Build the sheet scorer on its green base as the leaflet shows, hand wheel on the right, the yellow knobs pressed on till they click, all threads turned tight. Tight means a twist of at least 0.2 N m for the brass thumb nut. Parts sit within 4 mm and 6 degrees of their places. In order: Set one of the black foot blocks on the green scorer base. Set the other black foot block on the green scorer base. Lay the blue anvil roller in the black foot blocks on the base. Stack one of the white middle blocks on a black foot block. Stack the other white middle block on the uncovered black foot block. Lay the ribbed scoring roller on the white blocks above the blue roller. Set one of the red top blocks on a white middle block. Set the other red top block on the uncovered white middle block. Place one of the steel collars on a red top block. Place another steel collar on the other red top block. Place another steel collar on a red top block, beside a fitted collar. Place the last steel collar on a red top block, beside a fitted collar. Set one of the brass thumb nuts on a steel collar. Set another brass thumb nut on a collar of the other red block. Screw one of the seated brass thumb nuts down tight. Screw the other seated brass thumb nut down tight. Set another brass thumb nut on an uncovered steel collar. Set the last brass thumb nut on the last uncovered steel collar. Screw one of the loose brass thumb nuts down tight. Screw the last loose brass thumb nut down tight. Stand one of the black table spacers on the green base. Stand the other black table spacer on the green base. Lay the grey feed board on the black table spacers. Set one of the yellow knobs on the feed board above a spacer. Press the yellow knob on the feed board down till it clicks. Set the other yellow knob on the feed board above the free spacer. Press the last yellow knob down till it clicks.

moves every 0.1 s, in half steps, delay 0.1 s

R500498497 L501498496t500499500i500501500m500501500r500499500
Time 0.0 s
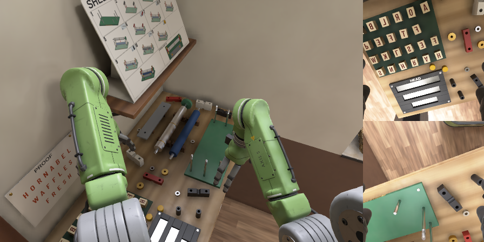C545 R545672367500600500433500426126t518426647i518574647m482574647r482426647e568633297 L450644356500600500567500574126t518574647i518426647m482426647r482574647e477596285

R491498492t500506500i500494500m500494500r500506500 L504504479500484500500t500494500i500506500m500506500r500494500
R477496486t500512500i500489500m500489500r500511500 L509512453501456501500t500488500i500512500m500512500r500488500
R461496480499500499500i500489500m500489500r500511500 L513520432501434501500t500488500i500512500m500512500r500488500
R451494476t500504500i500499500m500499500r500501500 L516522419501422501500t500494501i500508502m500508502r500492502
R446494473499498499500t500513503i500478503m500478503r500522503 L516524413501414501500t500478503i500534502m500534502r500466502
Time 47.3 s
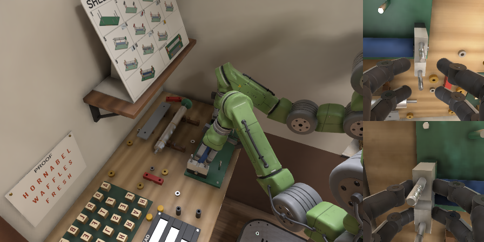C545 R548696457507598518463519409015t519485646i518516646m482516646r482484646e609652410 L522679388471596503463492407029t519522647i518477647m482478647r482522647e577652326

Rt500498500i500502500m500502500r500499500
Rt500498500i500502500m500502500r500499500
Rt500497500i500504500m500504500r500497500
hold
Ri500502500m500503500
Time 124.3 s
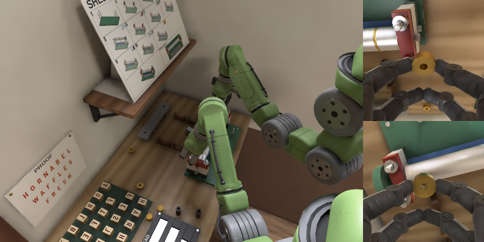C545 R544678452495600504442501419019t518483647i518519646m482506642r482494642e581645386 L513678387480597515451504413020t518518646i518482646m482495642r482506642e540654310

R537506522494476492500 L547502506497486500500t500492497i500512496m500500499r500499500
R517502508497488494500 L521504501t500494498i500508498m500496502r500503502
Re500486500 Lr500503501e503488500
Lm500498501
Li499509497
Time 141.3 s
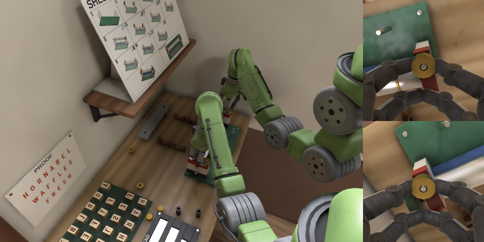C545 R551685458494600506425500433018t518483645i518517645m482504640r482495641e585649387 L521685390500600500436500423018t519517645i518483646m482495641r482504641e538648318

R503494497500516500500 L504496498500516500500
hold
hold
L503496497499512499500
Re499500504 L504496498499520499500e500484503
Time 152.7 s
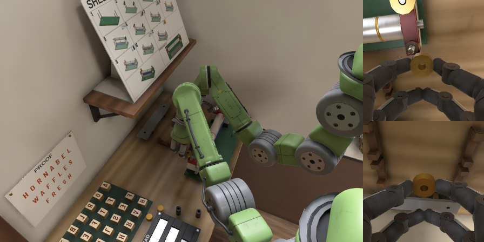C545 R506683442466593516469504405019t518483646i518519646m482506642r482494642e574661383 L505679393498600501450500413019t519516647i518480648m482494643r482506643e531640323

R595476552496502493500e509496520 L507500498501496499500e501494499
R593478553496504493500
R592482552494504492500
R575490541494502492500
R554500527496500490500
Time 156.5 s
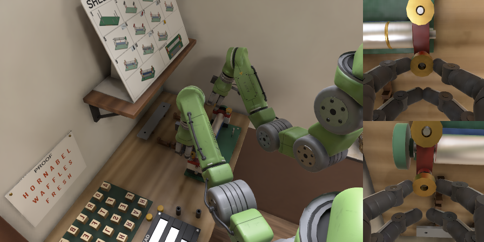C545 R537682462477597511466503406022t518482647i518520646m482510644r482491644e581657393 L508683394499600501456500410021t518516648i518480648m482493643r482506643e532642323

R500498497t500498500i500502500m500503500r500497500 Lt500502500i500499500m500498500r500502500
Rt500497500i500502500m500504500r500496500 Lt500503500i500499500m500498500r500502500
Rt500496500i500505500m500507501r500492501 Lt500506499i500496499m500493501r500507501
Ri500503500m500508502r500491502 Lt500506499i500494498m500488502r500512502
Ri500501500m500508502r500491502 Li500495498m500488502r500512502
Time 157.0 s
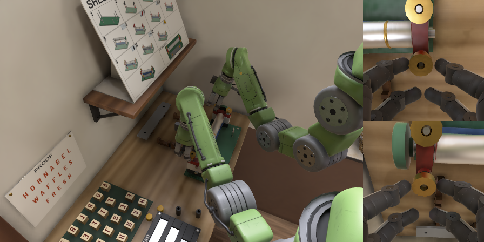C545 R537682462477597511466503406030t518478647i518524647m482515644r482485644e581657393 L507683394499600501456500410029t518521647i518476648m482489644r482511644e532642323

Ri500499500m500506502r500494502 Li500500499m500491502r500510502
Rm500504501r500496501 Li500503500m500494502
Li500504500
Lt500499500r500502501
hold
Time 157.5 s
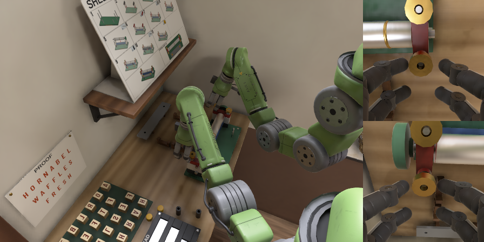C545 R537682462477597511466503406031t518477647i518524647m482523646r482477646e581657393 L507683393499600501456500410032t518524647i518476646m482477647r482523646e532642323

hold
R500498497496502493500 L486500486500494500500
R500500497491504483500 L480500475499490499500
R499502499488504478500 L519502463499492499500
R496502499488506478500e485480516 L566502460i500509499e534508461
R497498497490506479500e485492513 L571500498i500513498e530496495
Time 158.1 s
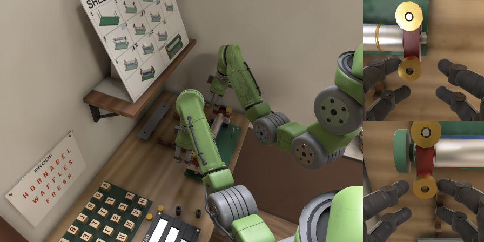C545 R538683462489599505463501407031t518477647i518524647m482523646r482477646e578653395 L510684389500600500461500408038t518523647i518469648m482477647r482523647e532644319

R496496496491504483500 L546498544i500506499
R483500489493502490500 L486498558i500501500m500504499
R477500478 L433498547
R518502464 L429500496r500493499
R561502459500500500500 L445496450t498492498i500499500r500498499
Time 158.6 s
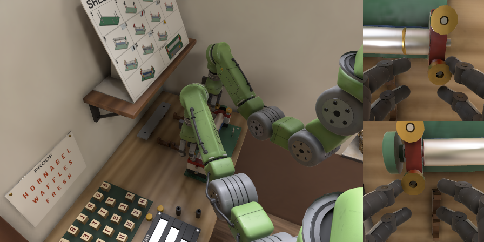C545 R536683459500600500461500408038t518470648i518524647m482523646r482477646e573649398 L509684397500600499461499408038t520532648i518477647m482476647r482525647e533640326

R568500496t501509498 L517500433t499494498
R546494541t501504499 L574496449t500499500
R489496555t500501499 L579500495i500512498
R436498544t500499500 L549500547t500501500
R431498497m500494499 L483502561i500502500
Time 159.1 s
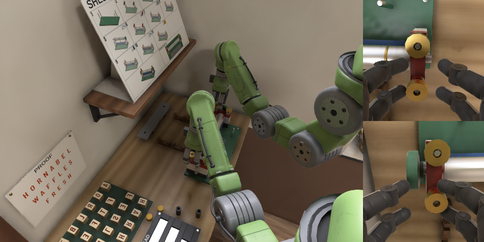C545 R542684464500600500461500408034t519478646i518528647m482526647r482476646e576648399 L516684390499600501461500408031t518523647i518476647m482474647r482523646e536644318

R454498456i500491498m500498500 L428500547r500497500
R514502439 L426500496i500499500r500491499
R568498449i500498500 L451494450t498491499r500497500
R573498493t500508498 L522498433t499495499r500499500
R546494541t500504499 L575494447t500499500
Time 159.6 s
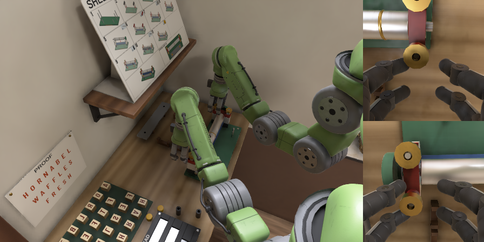C545 R542684457500600501461500408032t518475647i518523646m482523647r482473647e578649393 L504684392500600500461500408037t518524647i518471648m482476647r482523647e531642323

R487496557t500501500 L578500497i500511498e531490491
R435498545m500497499 L548502548i500506499
R429500499m500494499 L480500561i500502500m500506499
R452498454 L428500547m500502499
R515502437i500495499 L426500496r500491498
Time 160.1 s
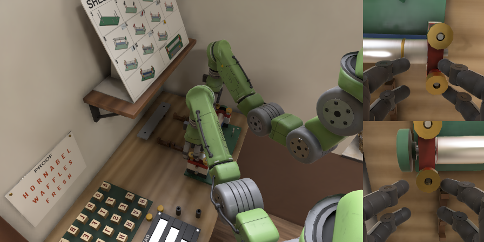C545 R535684462500600500461500408033t518477646i518526647m482523647r482476646e572647402 L513684397500600499461499408032t519525647i518477647m482477647r482528647e535640324

R570498450 L451494450r500497499
R573498493t501509498i500500499 L522498433t499495499m500499500r500499500
R546494541m500501500 L574496449t500499500
R487496557t500501500 L578500497i500512498
R435498545i500500501 L548502548
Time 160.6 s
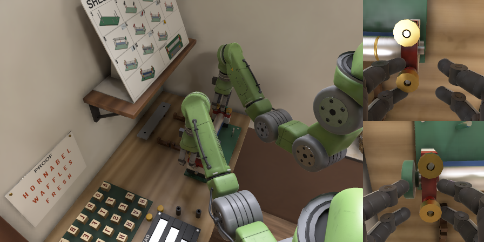C545 R545684462499600500461500408030t519477646i518523646m482530648r482476646e579649396 L513683388499600501461501408033t519523647i518474647m482469648r482523647e535643317

R429500499m500493498 L480502561i500502499m500506499
R454498456i500491499m500498499 L428500547m500502500r500497499
R515502437m500499500 L428500497i500499500r500492498
R568498449 L452494452t498491498r500498499
R573498493t501509498 L522498433t499495499
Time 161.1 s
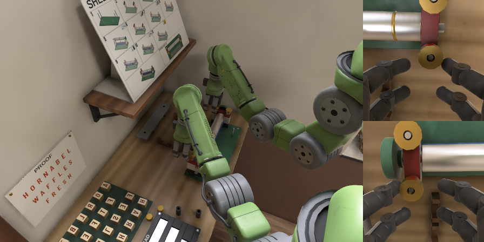C545 R539685457500600500461501408037t518470648i518523647m482523646r482476646e574649396 L505685395500600499461500408032t519525647i518477646m482477646r482523646e531640325

R546494541t500504499 L575494447t499499499e538514451
R487496557t500501500 L578500497i500511498
R435498545t500499500 L548502548t500501500
R429500499m500494499 L479502563i500502500m500506499
R454498456 L426500548m500502500r500497500
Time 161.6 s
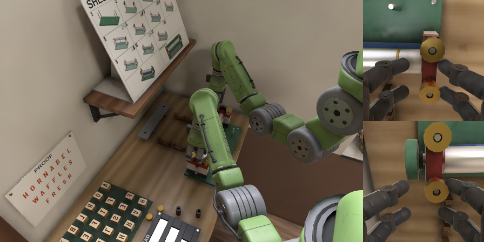C545 R538684465500600499461499408038t518477646i518531648m482525647r482476646e574648402 L517684394499600500461500408031t518523646i518477647m482476647r482531647e536642321

R515500437i500495499m500499500 L426500496r500491499
R570498450t500502500i500499500 L451494450t498491499r500497500
R573500493t500509499 L522498433t499495499r500499500
R546494541 L577494449
R487496557t500501500 L578500497t500499500i500511498
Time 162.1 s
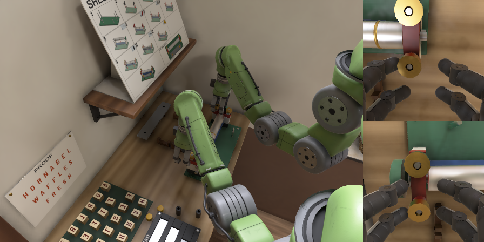C545 R545684459500600500461500408031t518477647i518523647m482523647r482475647e579650393 L509684389500600501461501408040t518523646i518468648m482477647r482523646e532642319

R436498550 L548502548t500501500m500503499
R443498531 L480500561t500501500m500505498
Ri500489498 L429500551m500501499
Ri500487498 L440500531r500491499
Ri500487497 Lt498491499r500497500
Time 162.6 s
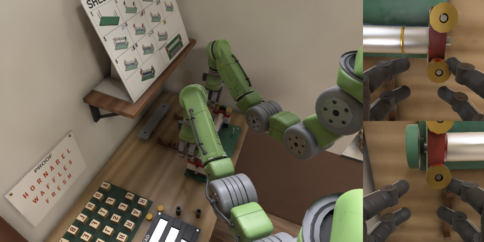C545 R536684467500600499461499408038t518477647i518531648m482524647r482476646e572647404 L508685398500600499461499408040t520533648i518477647m482477646r482525647e533640326

R504498498i500487497 Lt499489499r500499500
Ri500488497 Lt500490499
Ri500488497 Lt500490498r500501500
Ri500487497
R504498493 L503498494t501490497
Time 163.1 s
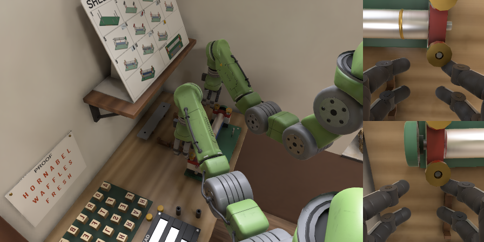C545 R535684467500600500460500408033t518477647i518527647m482523647r482476646e572647404 L506684399500600500460500408034t518527648i518477647m482476646r482523647e531639328

R492498468i500487497 L492498468t501490497
R489496439i500488497 L489498439t501491497
R528496433 L527498431t501497499
R571496449i500505501 L569500447t500504501
R572498494i500509502 L573502495t500506502i500509498
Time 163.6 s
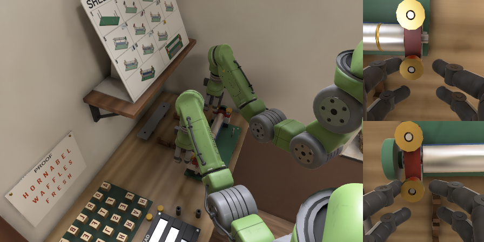C545 R539685457500600501461500408026t518472648i518514644m482523647r482476646e575649396 L510685389500600501461501408031t519517645i518470648m482476646r482524647e533643319

R543498544 L546498544m500503500
R482500560 L480498561t500503501i500501500m500505500
R429502548i500503501 L428502550m500502500
R425502500m500492498 L425502500r500492498
R452496454i500491499m500498499 L447498452r500497500
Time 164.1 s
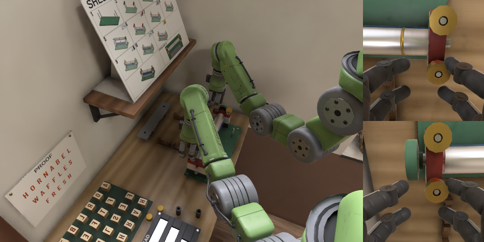C545 R538684465500600499461499408039t518477647i518531648m482524647r482476646e574648402 L509685397500600499461499408038t520531648i518477647m482477647r482525647e532641326

R518500434i500494499 L515500435t499495499r500499500
R574494446i500498499 L575494447t499499499
R582496490t501508498 L585498492i500511498
R551494543 L549494541i500507498
R484500560r500504499 L486500558i500502499
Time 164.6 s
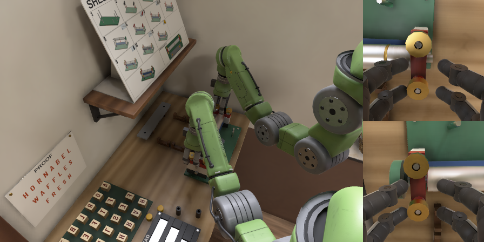C545 R546684458499600501461500408031t518476647i518523646m482523646r482475647e579650393 L516685390499600500461500408031t518523646i518476647m482475647r482523647e536645318

R428502550m500497500 L428502553m500501500
R421502502m500492499e468496528 L428502517i500499500r500492498e468480516
R452498454m500497500 L450496486t499494499r500497499
R517500436i500494499m500499500 L480500481t499491499r500499500
R574494449i500498500 Lt500497500
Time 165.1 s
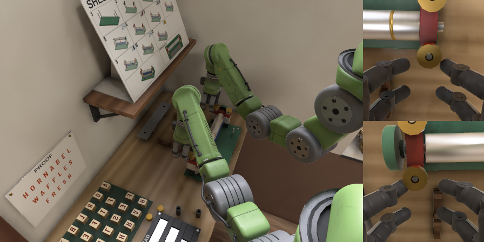C545 R534685460500600500461501408036t518472647i518524646m482523647r482477646e572649399 L505685396501600499461500408032t518525646i518477646m482477647r482523646e531641325

R579496492 Lt500499500
R548494543t500505499 Lt500501500
R483500558t500501500
R428502547r500501500
R425500500m500492498
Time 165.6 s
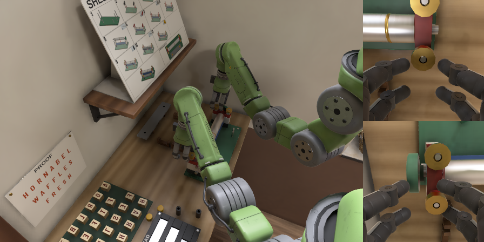C545 R542684464500600500461500408033t518477646i518526647m482527647r482476646e577649399 L506684395500600500461500408031t518523646i518477646m482477647r482523647e531641324

R455494454t500499500m500498499
R521498434i500495499
R575494447i500499500
R576496493t501509498
R545496546t500505499
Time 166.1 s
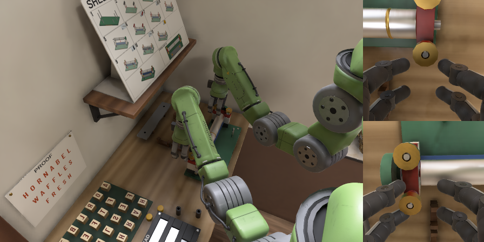C545 R543684456499600501461501408033t518474647i518523646m482523646r482471648e578650393 L505685395500600500461500408031t518523646i518477646m482477647r482523647e531641324

R482498560t500501500
R430500547m500496500 L496502502
R426500499m500492499
R454494453i500490498m500498500
R521498434
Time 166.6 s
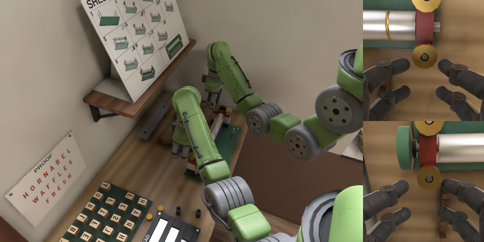C545 R534685463500600499461499408033t518477646i518526647m482523647r482476647e572648402 L505685395500600500461500408031t518523646i518477646m482477647r482523647e531641324

R574494449i500498500
R578498491t501510498
R546496544
R484498560t500501500
R430500547
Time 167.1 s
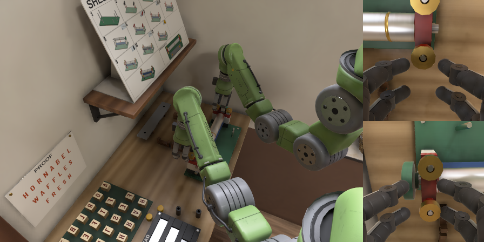C545 R546684462499600500461499408030t518477646i518523647m482531648r482476647e579649396 L506684394500600500461500408031t518523646i518477646m482477647r482523647e531641324

R426500499m500492499
R452492454m500497499
R518498434i500494499m500499500
R571494449i500498499
R576498493t501509498
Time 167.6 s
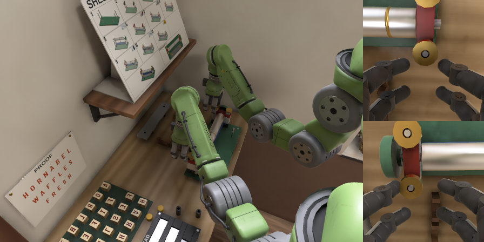C545 R538685457500600501461501408038t518469648i518523647m482523646r482476647e574649396 L504685396500600500461500408031t518523646i518477646m482477647r482523647e531641324

R546496544t501505499
R484500560t500501500i500501500
R432500551
R440500531m500492498
R469492515i500489498m500497499
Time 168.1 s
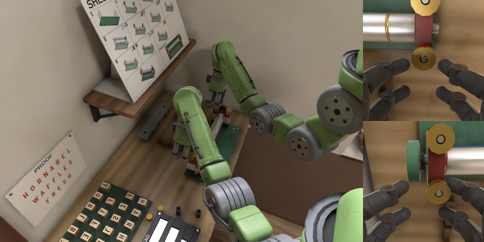C545 R538685466500600499461499408042t518477647i518536648m482525647r482476647e574648402 L506685395500600500461500408031t518523646i518477646m482477647r482523647e531641324

Ri500486498m500499500
Ri500487498
Ri500487498
Ri500487497
Ri500486497 L504498496
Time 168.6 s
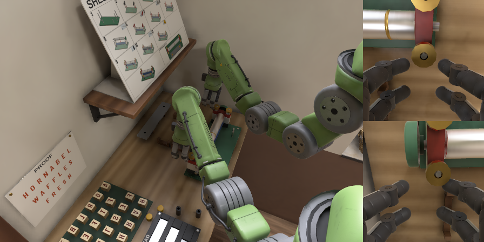C545 R536684467500600500460500408036t518477647i518529648m482523647r482476647e572647404 L505685395500600500461500408031t518523646i518477646m482477647r482523647e531641324

Ri500485496
Ri500485496
Ri500484496
Ri500484495
Ri500483495 L503498497
Ri500483495 L508500494500494500500
Ri500482495 L517500488500480500500
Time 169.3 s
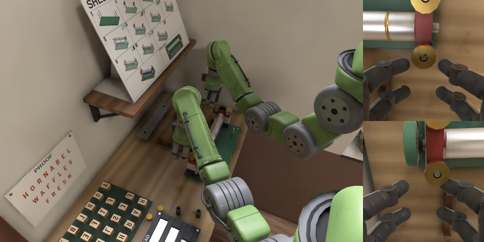C545 R535685467499600500460500408034t518477647i518527647m482523647r482476647e572648404 L505685395500600500461500408031t518523646i518477646m482477647r482523647e531641324

R508496491501502499500i500482494 L517500485500470500500
R512498473501510499500i500482494 L508498488500466500500
R515500467501512499500i500483494 L503498491500472500500
R511500480
Re501492496 Le497502503
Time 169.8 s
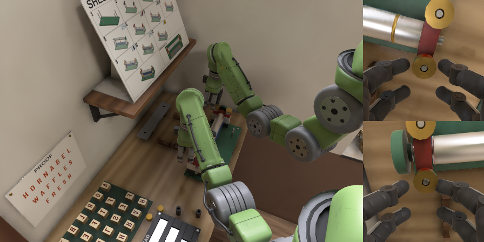C545 R537685463500600500454500411026t518477647i518519645m482523647r482476647e573649400 L508685393500600500484500401031t518523646i518477646m482477647r482523647e532644322

R504500498i500491497
R504498498t500505500i500500501m500495500r500505500 Lt500495500i500504500m500505500r500494500
Rt500511500i500503502m500489500r500510500 Lt500490500i500510500m500511500r500489500
Rt500506499i500500501m500495499r500506499 Lt500489500i500511500m500511500r500489500
Rt500514493i500477490m500478490r500521490 L503498497t500501500i500504500m500505500r500494500
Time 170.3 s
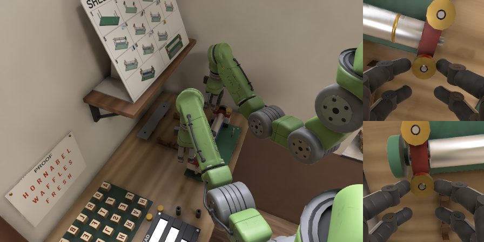C545 R537685462500600500454500411024t518480647i518520646m482520647r482480647e574648399 L508685393500600500485500401024t518520647i518480646m482480647r482519647e532644323

Rt500526484i500456473m500464475r500536476 Lt500493497i500508497m500507497r500493497
Rt500535477i500448461m500457466r500543467 Lt500477489i500529485m500526485r500473485
R503498497500500500500i500451463m500467474r500533475 Lt500463479i500545469m500542469r500458468
R503496497t501536478i500449462m500466475r500534476 Lt500459474i500550461m500541465r500459464
Lm500539468r500461467
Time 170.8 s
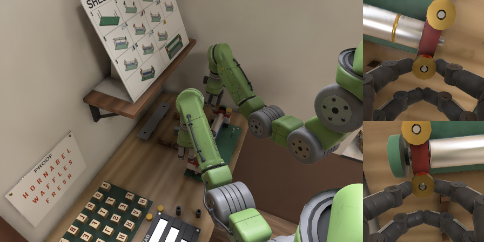C545 R537685462500600500454500411018t517483645i518517645m482504639r482495639e574648399 L508685393500600500485500401019t518518646i518483646m482495642r482505642e532644322

Li500550462m500538469r500462468
L500496497501498501500
Lt501462475
R507496496500504500500 L501496499500502500500
R507496496500512500500 L503496500500512500500
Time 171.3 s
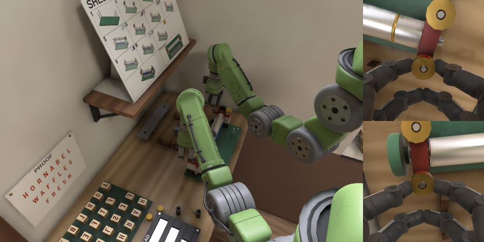C545 R536685462500600500454500411017t518483645i518516645m482504641r482495640e574648399 L508685393500600500485500401018t518517646i518483646m482495642r482504642e532644322

R508496497500520500500 L503496500501520501500
R508496497500522500500 L503496500501520501500
R508496497500524497500 L503496500501520499500
R508498497500524497500 L504496501501522499500
R510496496500524500500 L504496501500524500500
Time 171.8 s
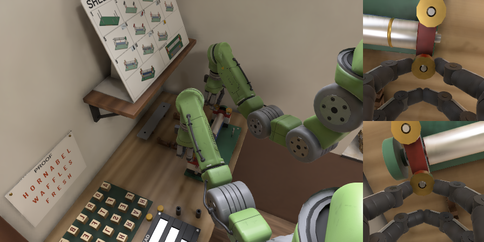C545 R537685463500600500439500421016t517483645i518515645m482504641r482495640e574649400 L508685394500600500467500405018t520517646i518483646m482495642r482504642e532644322

R510496496500524500500 L504496501500524500500
R510498496500524500500 L506496500501522501500t497462476
R511496494500524500500 L506496500501522501500
R510496493499520499500 L506496500500520500500
R510498493499512499500t502536478i500452464m500466473r500534474
